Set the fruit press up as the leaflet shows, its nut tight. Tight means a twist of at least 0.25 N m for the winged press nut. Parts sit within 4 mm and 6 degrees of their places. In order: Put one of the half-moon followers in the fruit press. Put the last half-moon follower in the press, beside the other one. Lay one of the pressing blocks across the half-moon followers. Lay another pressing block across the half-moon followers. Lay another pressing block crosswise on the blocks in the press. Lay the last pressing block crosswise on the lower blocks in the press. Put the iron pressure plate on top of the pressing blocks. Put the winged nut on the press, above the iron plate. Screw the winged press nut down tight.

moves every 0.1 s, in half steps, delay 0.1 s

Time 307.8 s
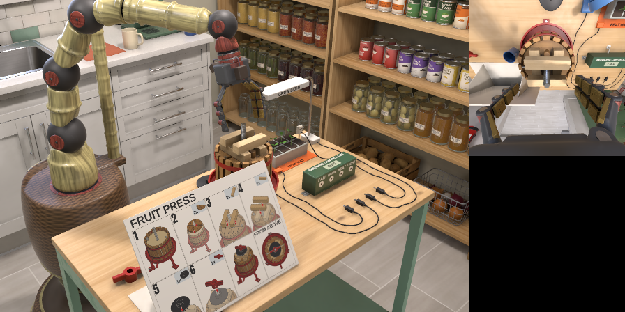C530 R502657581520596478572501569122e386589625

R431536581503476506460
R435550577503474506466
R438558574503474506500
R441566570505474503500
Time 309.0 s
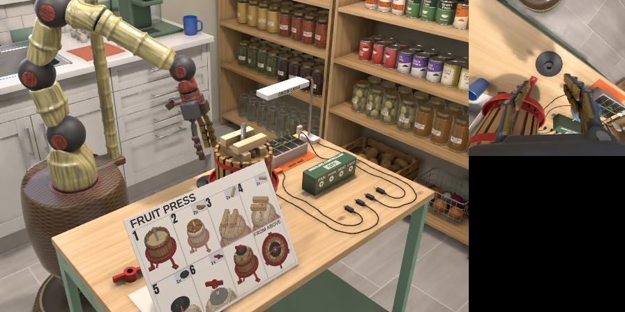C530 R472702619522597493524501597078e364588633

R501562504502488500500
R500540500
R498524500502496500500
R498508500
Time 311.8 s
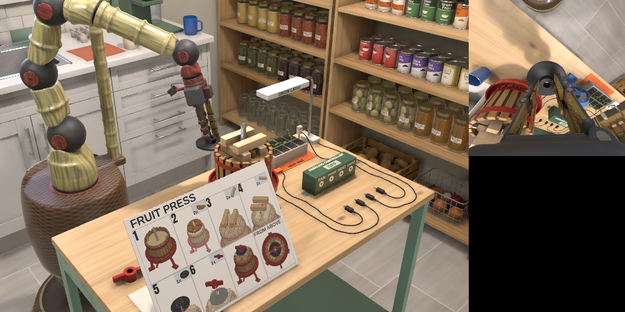C530 R477683617522597495521500598035e361586633

R525388459500510500500
R530392452500510498500
R535398447500510498500
R540406438498510498500
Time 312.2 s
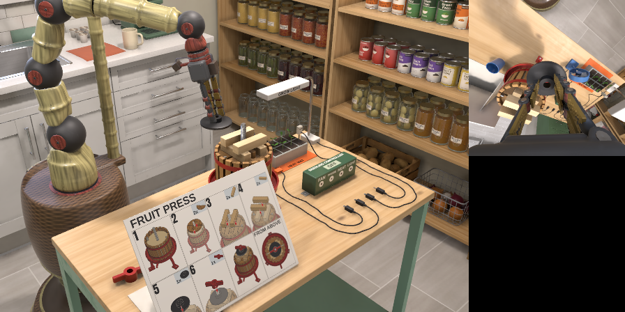C530 R482661609522597494527500596035e364585632

R544418429498510498500
R553436419500510498500
R556456415500510498500
R551480422498508498500
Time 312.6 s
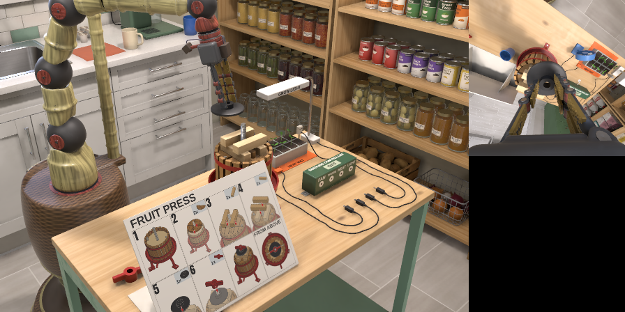C530 R492645594521597493534499594035e377586628

R541500436498506498500
R525510459
R512512477
R501506494
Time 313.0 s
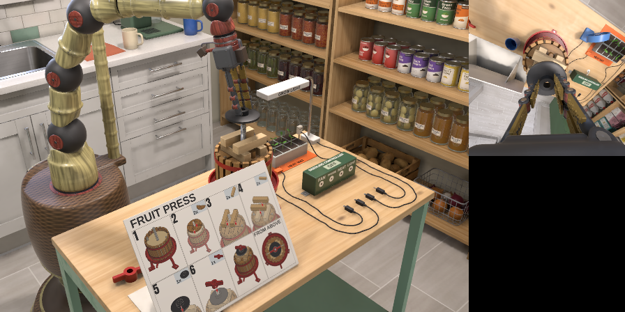C530 R502645580521597492538500592035e389589621

hold
hold
R496494501500502500500
R498494498
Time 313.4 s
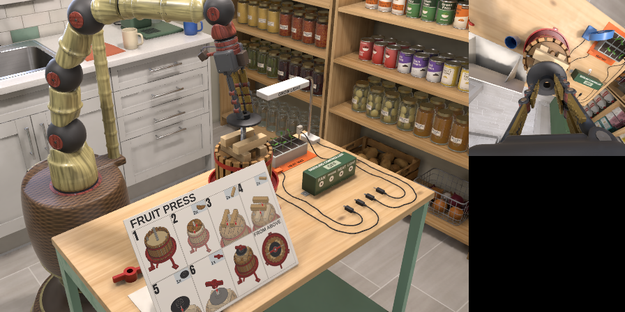C530 R503646579521597491538500592035e389589621

hold
hold
hold
hold
hold
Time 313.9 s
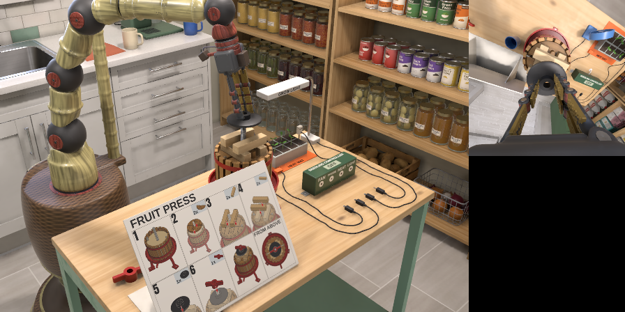C530 R503646579521597491539500592035e390590621

R494506503
R491520506
R493528505
R494528503
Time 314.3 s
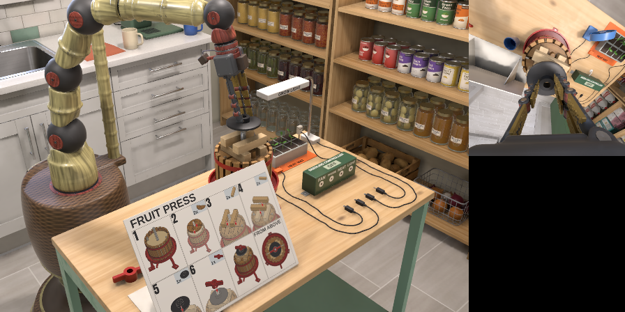C530 R503649579521597491539500592035e389589621

R496530501
R496528501
R496522501
R496516501
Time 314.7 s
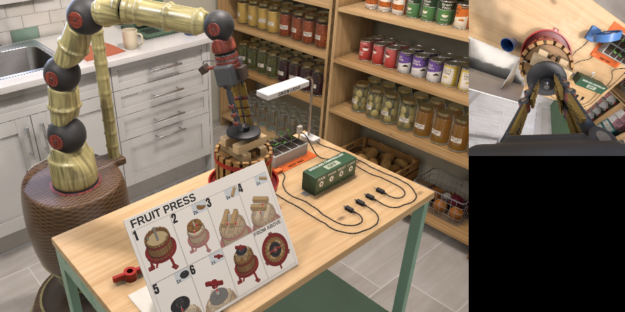C530 R502657580521597491539500592035e388590622

R496506501
R496500501
hold
hold
R496500501500500500514
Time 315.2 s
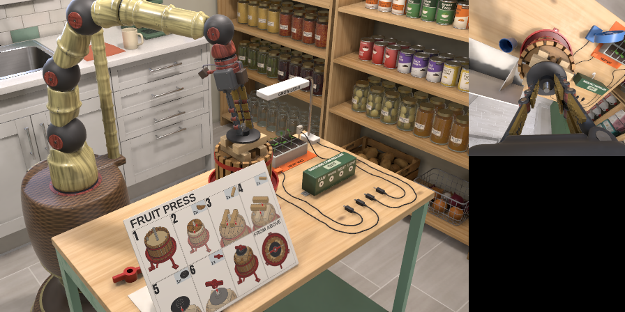C530 R502659580521597491539500592035e388590622

hold
hold
hold
hold
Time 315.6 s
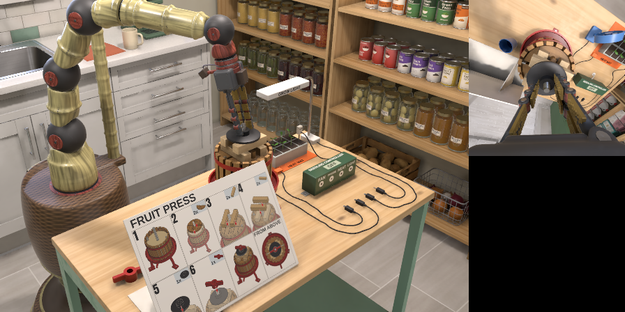C530 R502660580521597491539500592036e389590621

hold
R498498500
hold
hold
hold
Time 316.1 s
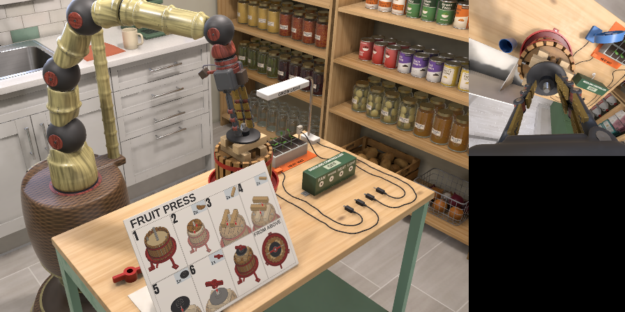C530 R502660580521597491539500592049e389590621

R494476501500498500527
R489452498
R472438481498492502500
R450448460499488504500
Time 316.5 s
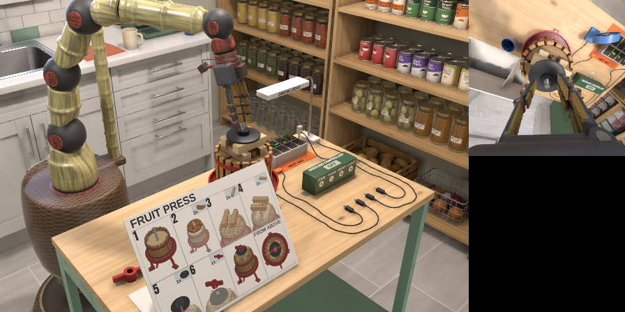C530 R501654579521597492538500593051e388589622

R434476441499484504500
R426508430499480506500
R428534426497478507500
R430542427497478507500
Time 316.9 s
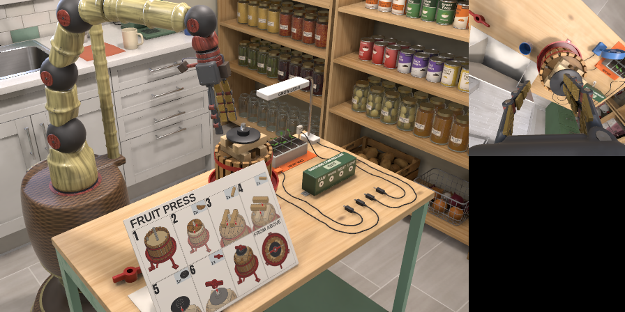C530 R490651569519598493527502596076e383588620

R431548431497478509500
R431550433497478509500
R433554433497476507500
R433556435497476507500
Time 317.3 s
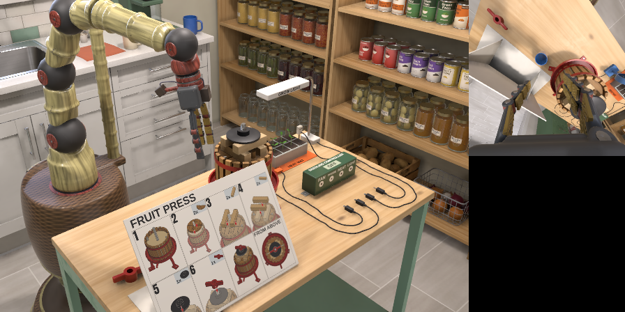C530 R474662552514599495508504600076e379588617

R435558434497476509500
R437558434497476509500
R438562436497474509500
R436564436497474507500
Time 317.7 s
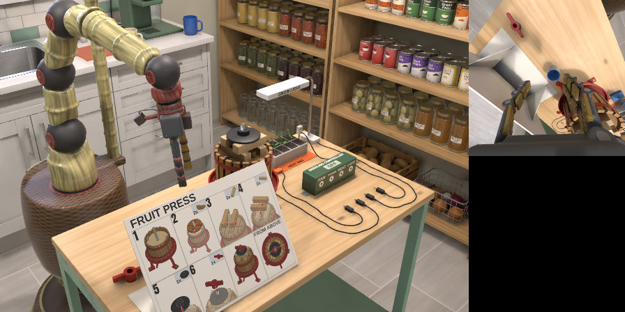C530 R461675538510599497490504599076e378589612

R438562438499476506500
R438562438499476506500
R440566438499476506500
R440568440499476506500
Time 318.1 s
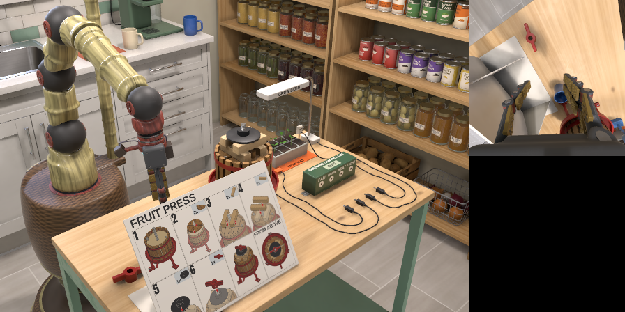C530 R449689524507600498471504596076e379592605

R442568439499478506500
R443568441499480506500
R445568445499482506500
R451568452499482504500
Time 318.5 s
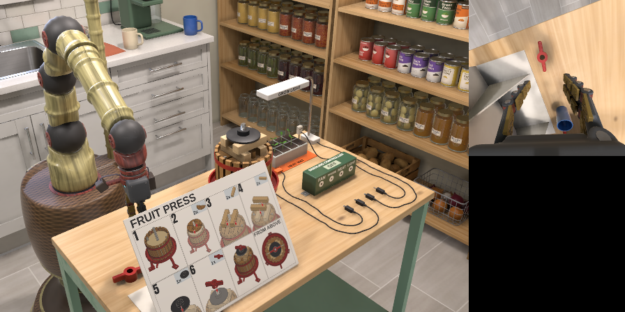C530 R437705512503600500456501590076e380597595

R462556460499486504500
R473542472498490502500
R485528484
R491518496500498500500
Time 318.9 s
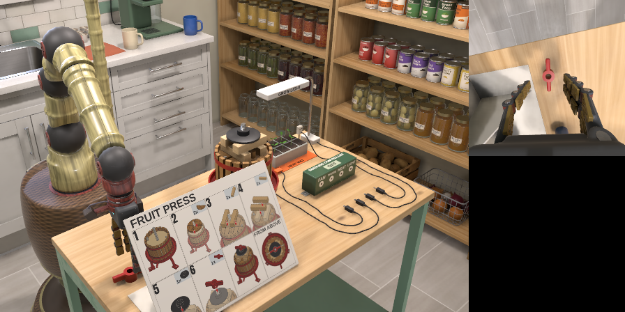C530 R429716504501600500448500585076e381601587

R496506499
hold
hold
hold
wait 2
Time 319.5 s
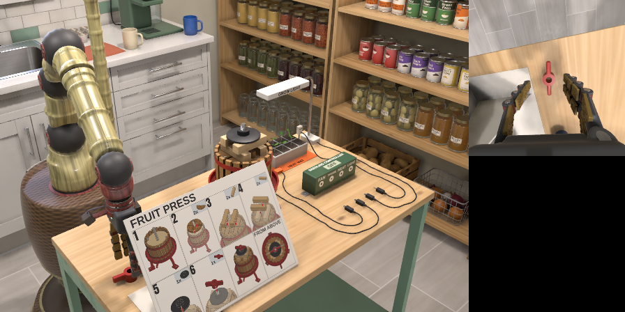C530 R429718503501600500447500585076e381602585

R502498502
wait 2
R498496502
hold
R498502502500500500460
R495528507500500500460
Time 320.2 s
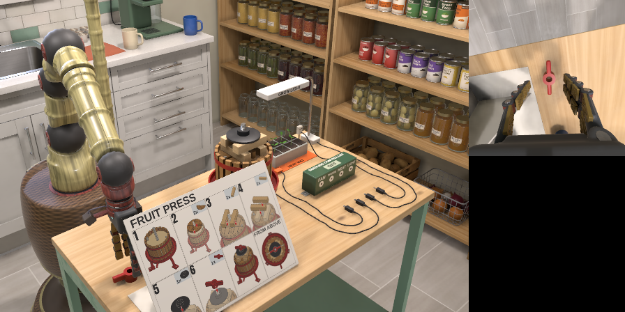C530 R429718503501600500447500585076e381602585

R492554512500500500460
R494552509
R497530505498500500460
R498508502498500500460
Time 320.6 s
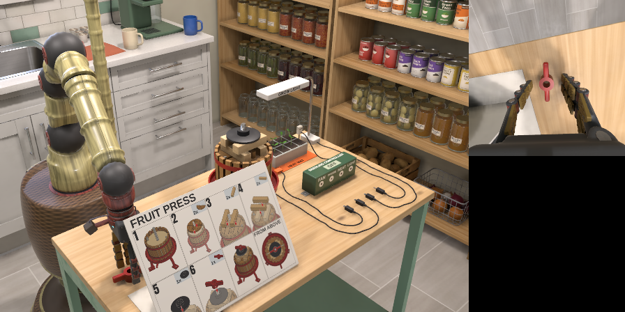C530 R428727505500600500447500585063e383605583

hold
R500496500
hold
hold
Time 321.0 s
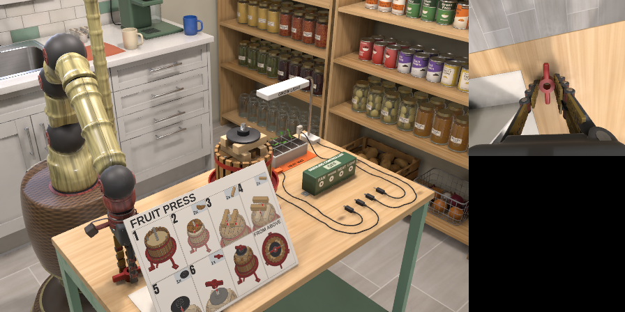C530 R428729505500600500447500585033e383605583

hold
R498474500
R500446502
R505414507500496500500
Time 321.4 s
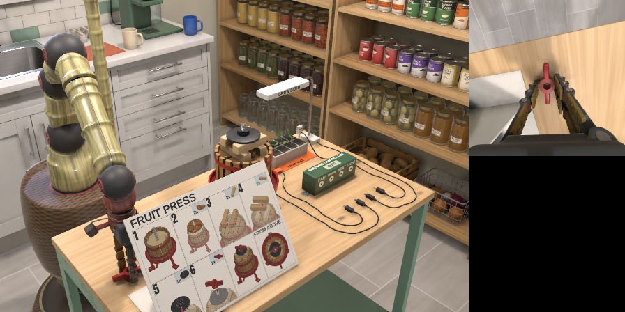C530 R428728505500600500447500585032e383605583

R509396515500492500500
R518390521500490500500
R527392528500490500500
R537396538502490500500
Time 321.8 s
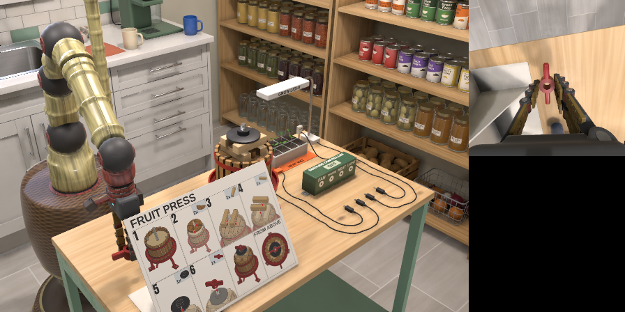C530 R431708507500600499443501582032e380598591

R542400543502490500500
R548406550500488500500
R552412554500488500500
R557418559500488500500
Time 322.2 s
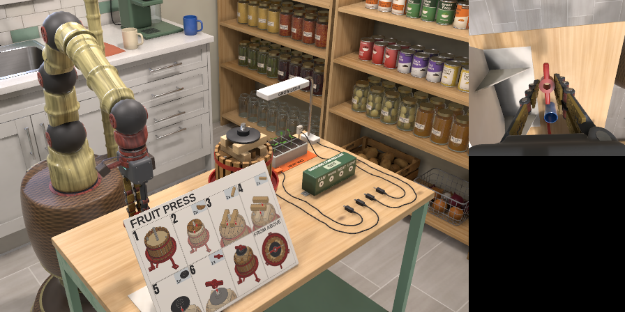C530 R438690514500600500438500579032e379594599

R560424560502488500500
R562428564502488500500
R565430566502488500500
R567436567502488500500
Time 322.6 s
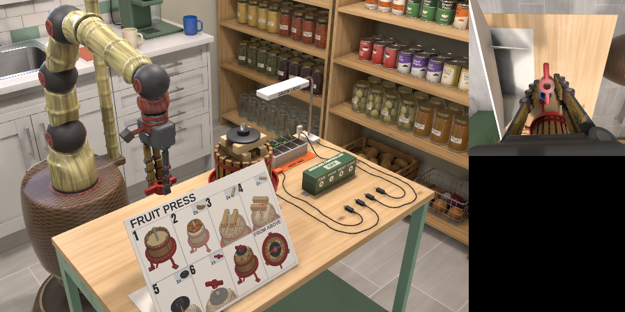C530 R452672528500600499431500572032e381591605

R567440569502488498500
R569446569500488498500
R570448571500488498500
R572452572502486500500
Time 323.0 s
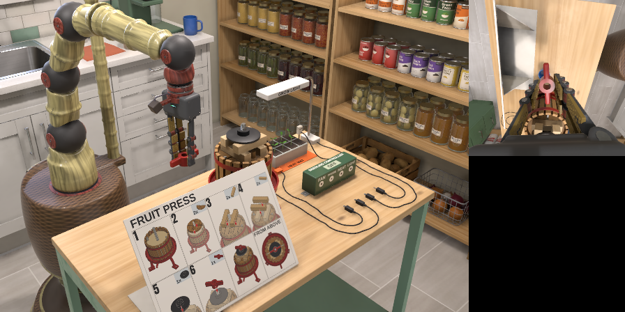C530 R467660543500600499425500566032e385591609

R572454574502488500500
R572460574502488500500
R572462574502490498500
R574468574502490498500
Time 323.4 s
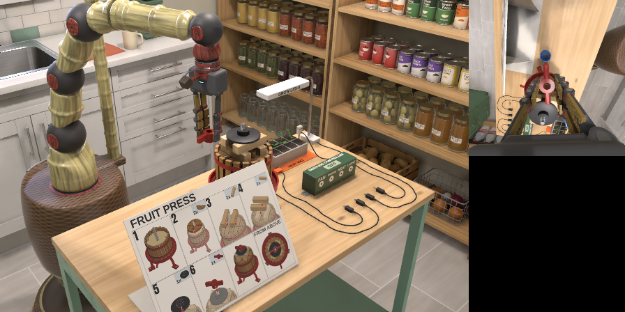C530 R483651558499600500419500559032e392592611

R574472574500490498500
R567484567500492498500
R553492557502494498500
R533504537
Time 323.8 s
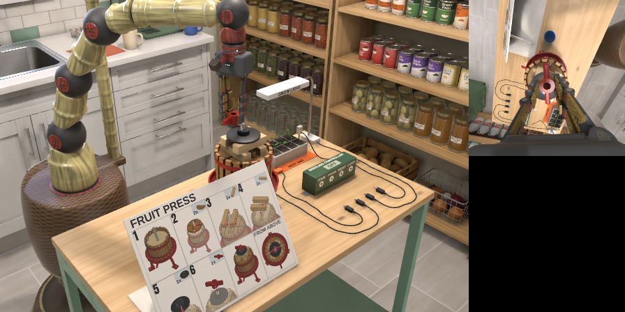C530 R497647572500600499415500553032e403595614

R516508520502498500500
R503506508
hold
R496496501500500498500
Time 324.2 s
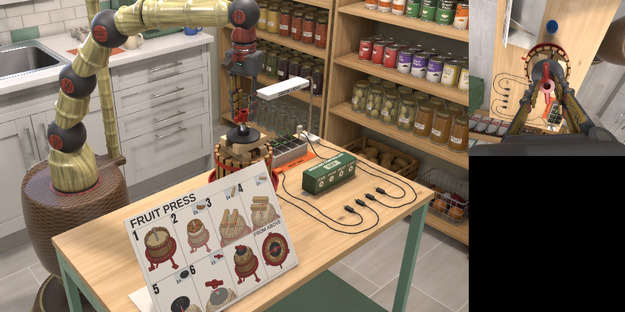C530 R504649579500600500414500551032e407597615

hold
hold
hold
hold
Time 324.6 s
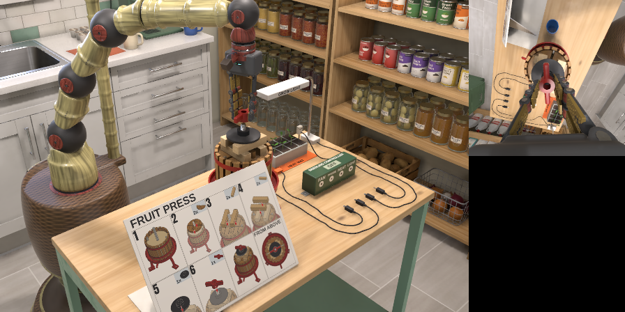C530 R504649579500600500414500551032e406597615

R496494499
R493494497
hold
hold
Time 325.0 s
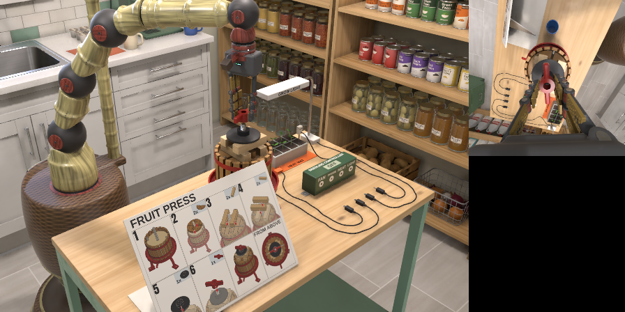C530 R504649579500600500414500551032e406597615

R498496500
hold
hold
hold
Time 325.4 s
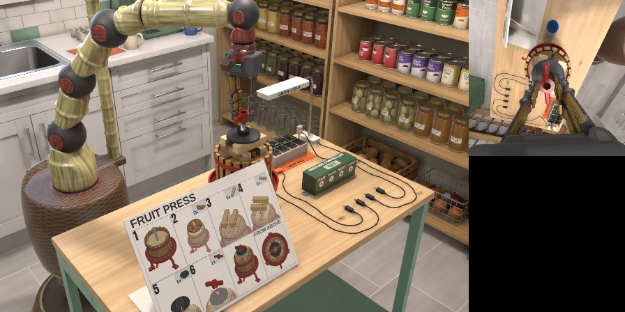C530 R504649579500600500414500551032e406597615

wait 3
R494504503
R493512505
R494514503
R496510501
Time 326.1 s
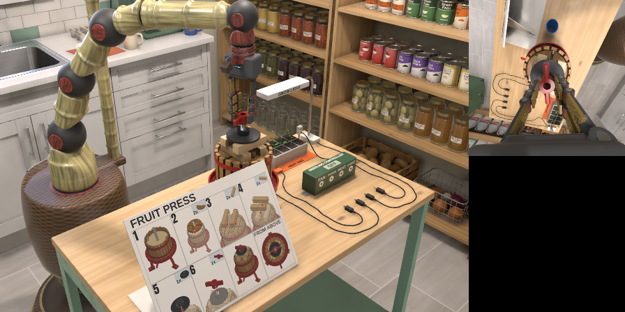C530 R504651579500600500414500551032e405597615

R498506500
R496500501500508500500
R496500501500546500500
R496500501500588500500
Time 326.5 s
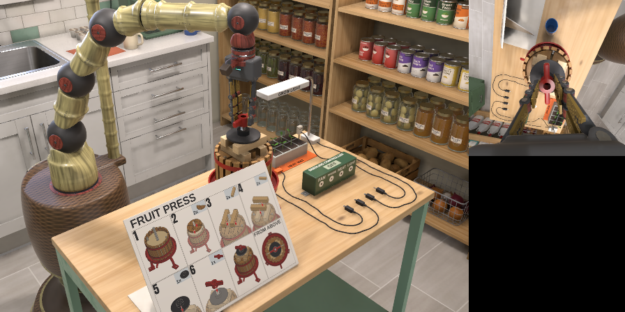C530 R504652579500600500417500556032e405597615

R496500501500608500500
R494500501500614500500
R494500503502616498500
R494500503502616498500
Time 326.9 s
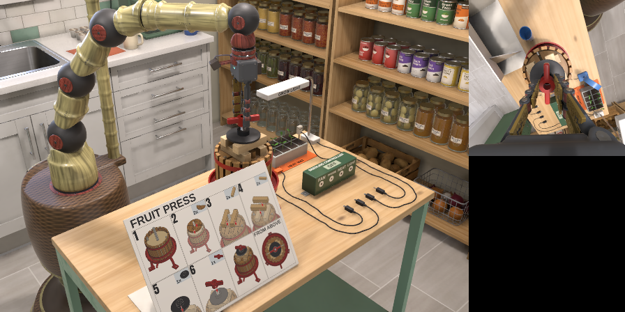C530 R504652579500600500480500598032e406597615

R494498503502614500500
R496498503502606502500
R496498503502568500500
R496498503500528500500
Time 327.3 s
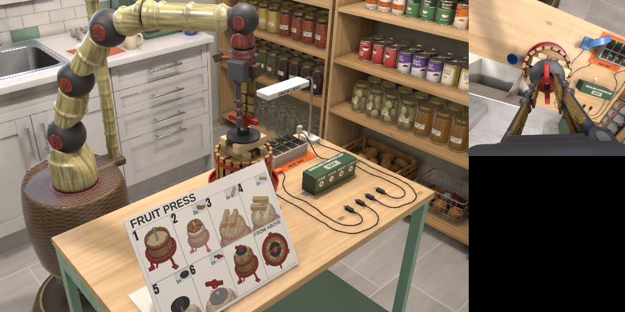C530 R504652579500600500554500584032e405597615

hold
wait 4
R497500505502500500540
R497500505502500500540
R497500505500500500540
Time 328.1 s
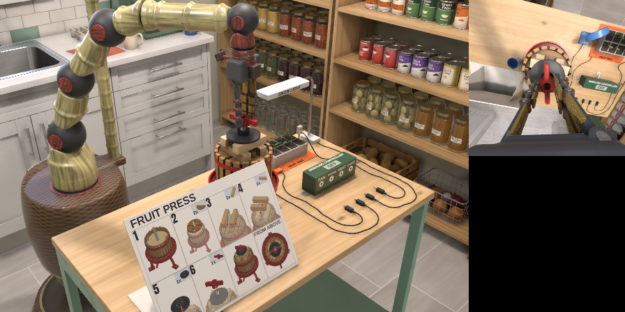C530 R504652579500600499558500581032e405597615

R497500505500500500540
R496500503502500500540
R496496501502500500540
R496496499500500500540
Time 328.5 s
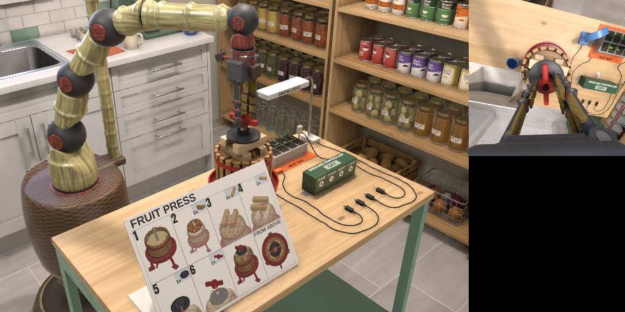C530 R504653580500600500558500581044e405597615

R496496499500500500540
hold
hold
hold
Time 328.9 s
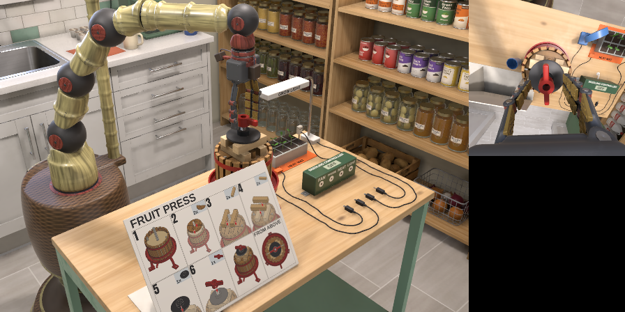C530 R504653579500600500558500581074e405597615

hold
hold
hold
R491498518500496500500
R481502550500488500500
